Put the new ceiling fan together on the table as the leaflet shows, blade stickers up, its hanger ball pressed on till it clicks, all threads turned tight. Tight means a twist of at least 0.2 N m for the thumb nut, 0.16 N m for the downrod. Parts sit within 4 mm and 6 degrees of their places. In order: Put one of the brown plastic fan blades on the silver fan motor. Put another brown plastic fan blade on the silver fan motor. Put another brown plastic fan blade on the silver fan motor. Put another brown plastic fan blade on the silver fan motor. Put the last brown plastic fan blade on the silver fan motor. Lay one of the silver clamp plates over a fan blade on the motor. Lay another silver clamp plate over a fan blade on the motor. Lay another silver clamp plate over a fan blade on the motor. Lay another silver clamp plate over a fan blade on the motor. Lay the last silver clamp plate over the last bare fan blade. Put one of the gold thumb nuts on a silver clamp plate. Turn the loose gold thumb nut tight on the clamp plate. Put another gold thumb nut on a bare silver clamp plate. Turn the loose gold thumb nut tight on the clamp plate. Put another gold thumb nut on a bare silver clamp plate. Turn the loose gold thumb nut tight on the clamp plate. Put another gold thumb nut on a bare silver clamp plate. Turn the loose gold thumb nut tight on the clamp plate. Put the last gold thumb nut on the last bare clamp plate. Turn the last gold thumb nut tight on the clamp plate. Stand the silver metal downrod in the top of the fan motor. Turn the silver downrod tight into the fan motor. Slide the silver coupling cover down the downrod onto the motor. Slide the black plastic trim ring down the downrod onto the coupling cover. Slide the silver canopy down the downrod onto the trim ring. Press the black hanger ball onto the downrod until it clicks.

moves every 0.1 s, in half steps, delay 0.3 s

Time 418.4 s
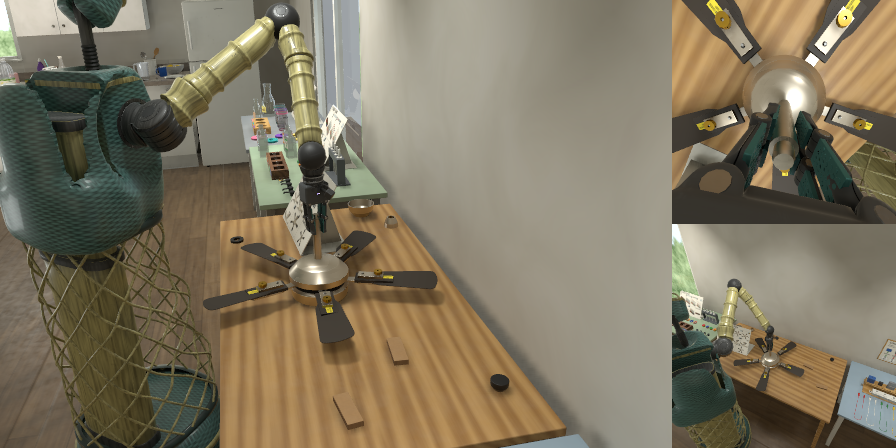C522 R475672672501600500410500457023e453522745

R500498500500500500500
hold
hold
hold
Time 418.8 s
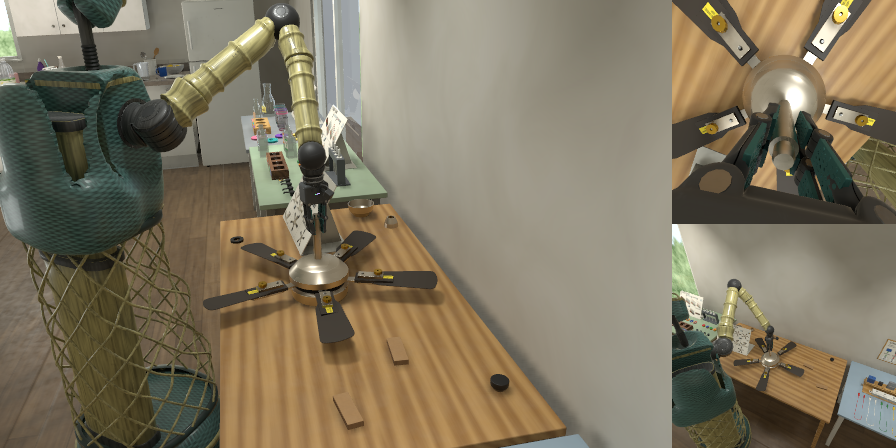C522 R475672672500600500409500459023e453522746

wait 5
R498500501500500500510
R497500499
hold
hold
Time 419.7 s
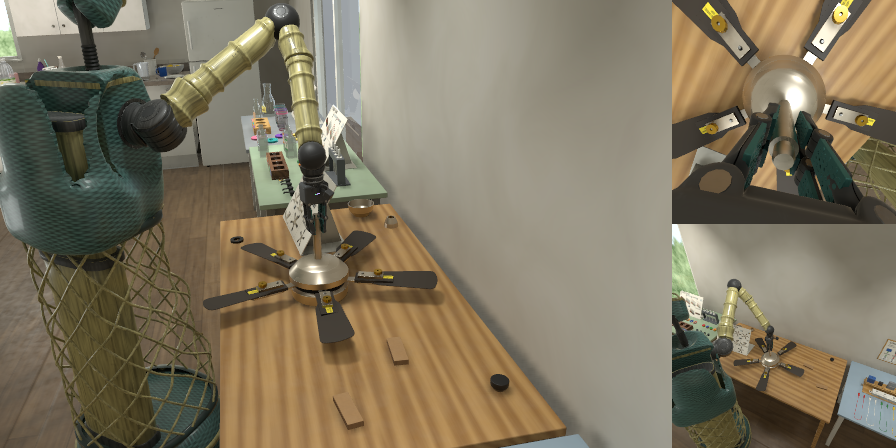C522 R475672672500600500409500459023e453522746

R498500501498476501500
R498500501498434501500
R500498500500406500500e500486481
R500498500500398500500
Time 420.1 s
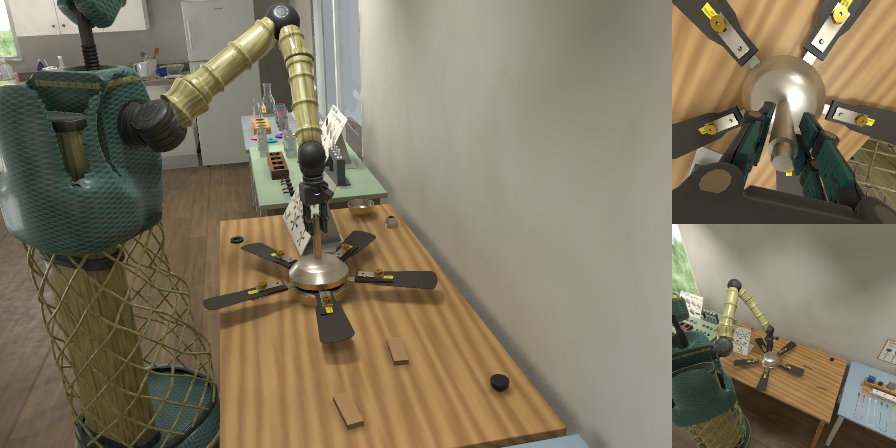C522 R475673671500600500410500457033e453522746

R499498498500394500500e501482477
R498500501500394500500
R499500503500396500500e502480472
R498500501500396500500
